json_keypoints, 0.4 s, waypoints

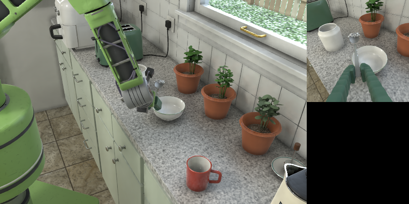R 420 -466 122, 78 11 -62, 13 -99 0, 13. Camera -518 -779 768, 80 26 -54, 32 -95 1
{"arm": {"points": [327.0, -478.7, 196.6, 417.9, -449.6, 122.0, 422.3, -482.4, 121.9]}}

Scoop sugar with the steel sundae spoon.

{"arm": {"points": [297.3, -485.2, 180.2, 390.2, -473.1, 104.5, 390.6, -493.5, 104.5]}}
